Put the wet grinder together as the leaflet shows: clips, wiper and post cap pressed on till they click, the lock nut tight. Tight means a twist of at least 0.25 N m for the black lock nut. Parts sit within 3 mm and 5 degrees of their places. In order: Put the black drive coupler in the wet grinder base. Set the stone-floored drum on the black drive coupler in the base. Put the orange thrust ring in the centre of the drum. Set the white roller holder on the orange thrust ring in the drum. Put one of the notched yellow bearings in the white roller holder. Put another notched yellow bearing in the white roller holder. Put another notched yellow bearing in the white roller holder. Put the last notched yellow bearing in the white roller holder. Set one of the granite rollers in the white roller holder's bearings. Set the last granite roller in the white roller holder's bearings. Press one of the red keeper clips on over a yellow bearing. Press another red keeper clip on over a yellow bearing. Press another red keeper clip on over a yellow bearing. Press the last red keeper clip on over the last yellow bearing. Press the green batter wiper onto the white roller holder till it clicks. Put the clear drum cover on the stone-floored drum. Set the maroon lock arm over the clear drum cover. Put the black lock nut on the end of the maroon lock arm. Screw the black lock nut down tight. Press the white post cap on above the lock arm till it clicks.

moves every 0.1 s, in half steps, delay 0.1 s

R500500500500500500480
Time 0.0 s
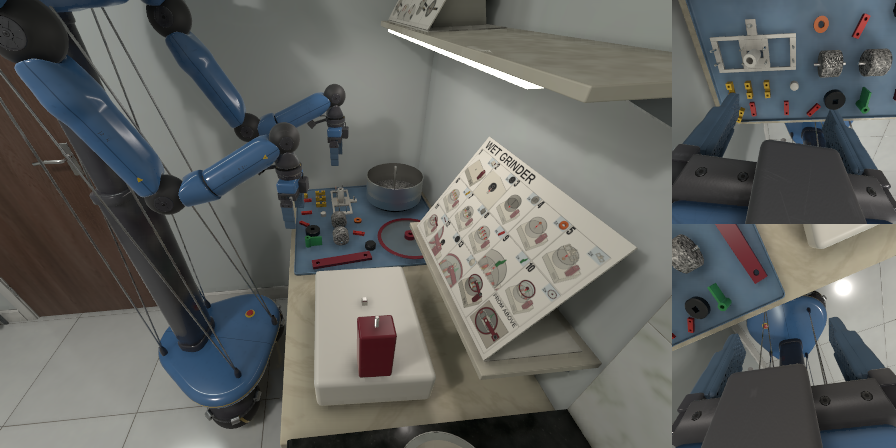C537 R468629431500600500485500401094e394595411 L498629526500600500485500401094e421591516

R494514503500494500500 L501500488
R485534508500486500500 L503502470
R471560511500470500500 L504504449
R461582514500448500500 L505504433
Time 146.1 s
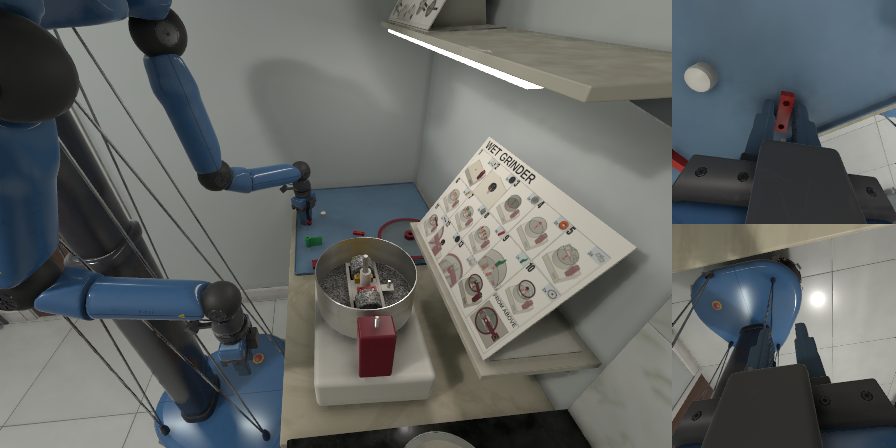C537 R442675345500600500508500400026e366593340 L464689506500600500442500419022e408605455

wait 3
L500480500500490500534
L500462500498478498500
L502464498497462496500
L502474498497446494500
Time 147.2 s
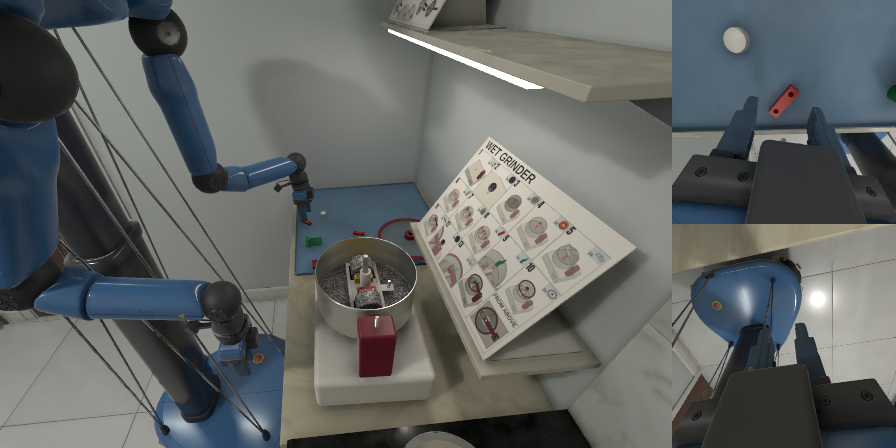C537 R442675345500600500508500400026e366593340 L465680506508600500494500400056e404605452

L502496502503426490500
L502496502503426492500
L500494504503430492500
L500496504505438493500
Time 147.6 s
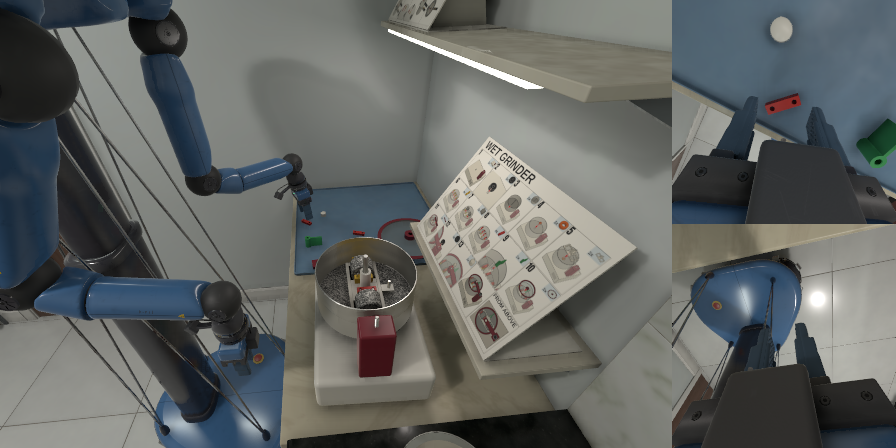C537 R442675345500600500508500400026e366593340 L465679507513599508550500413056e401605449

L500498502505450495500
L500496502504464497500
L500498502502480498500
hold
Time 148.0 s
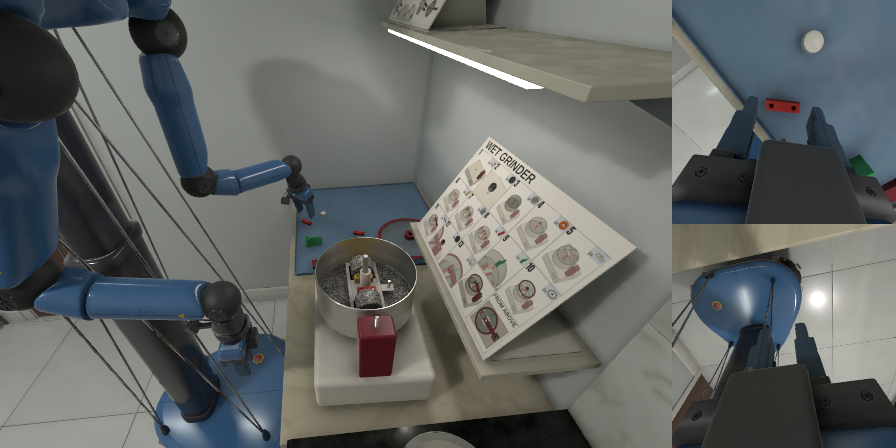C537 R442675345500600500508500400026e366593340 L465678508512598516579500439056e398605447

L500500500
hold
L500502500
L498522498
L498542498
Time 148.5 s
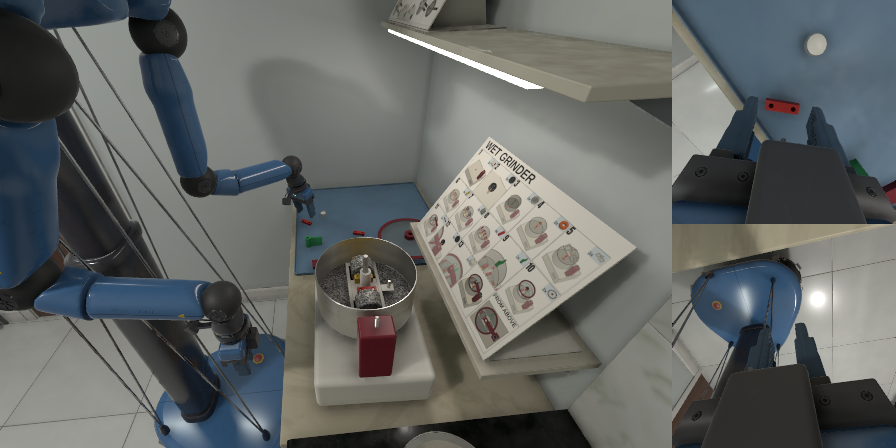C537 R442675345500600500508500400026e366593340 L465678508512598517581500441056e398605447

L500544498
L500536500
L500520500
hold
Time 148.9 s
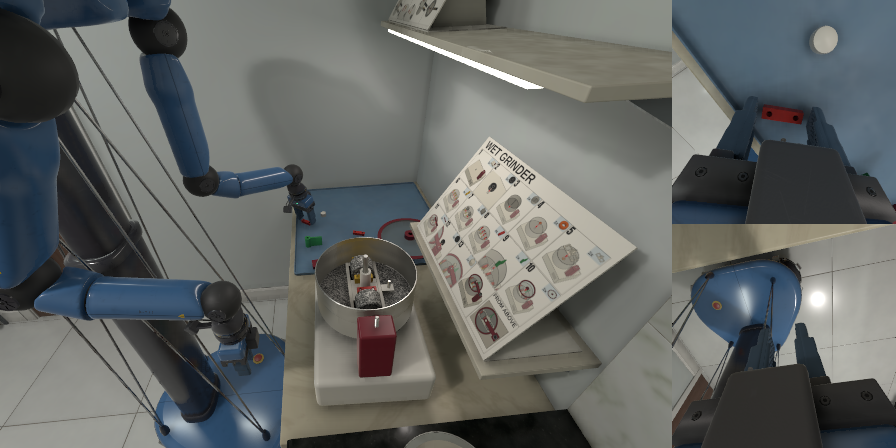C537 R442675345500600500508500400026e366593340 L465687507512598516581500441056e400605448

hold
L500500500500500500460
L500500500500500500460
L500500500500500500460
L500500500500500500460
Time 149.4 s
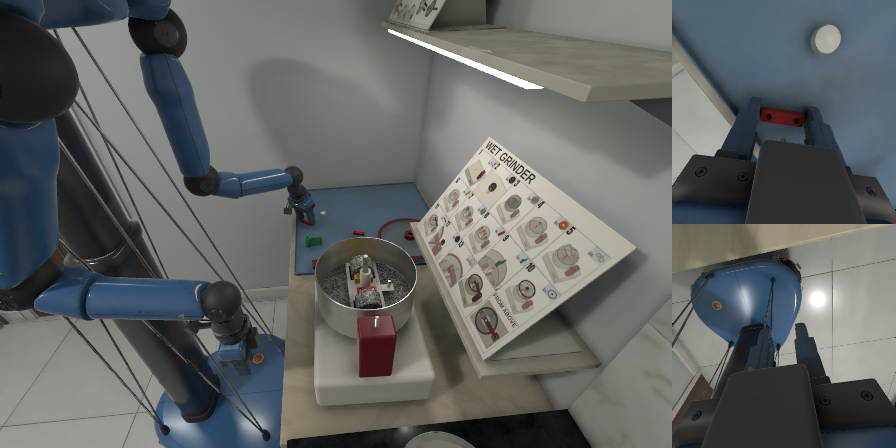C537 R442675345500600500508500400026e366593340 L465688507512598517581500441051e400605449

L500500500500500500490
L500500500500500500490
L502496498500500500490
L511476495500504500500
L524454487500510500500
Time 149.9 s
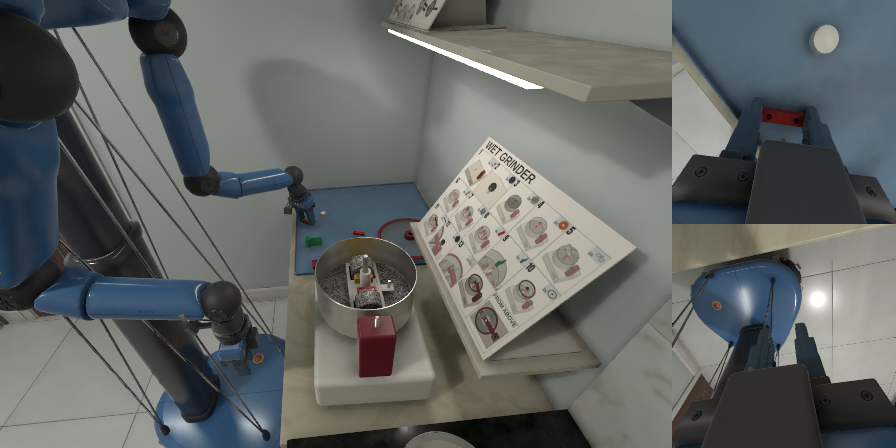C537 R442675345500600500508500400026e366593340 L465688507512598517581500441046e400605449

L550440472500520500500
L571436458500530500500
L583436443500542500500
L587438432498554500500
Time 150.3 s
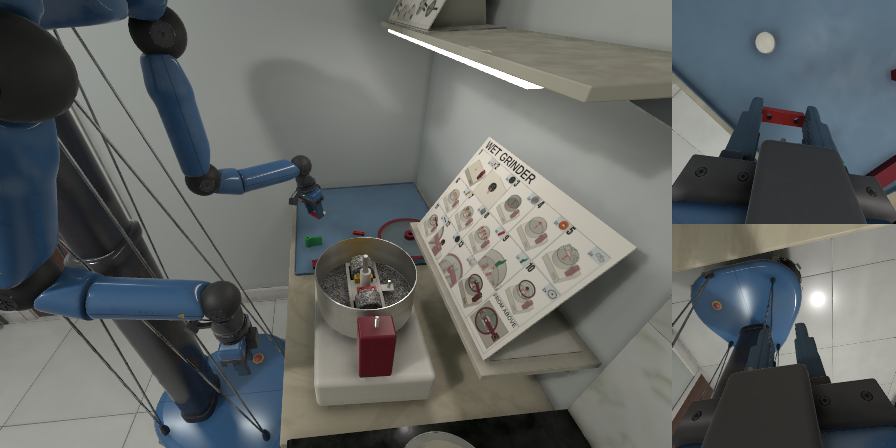C537 R442675345500600500508500400026e366593340 L478674500515598515568500427046e401605450

L586440424498562500500
L580440417498568500500
L575438410498572500500
L570438406498574500500
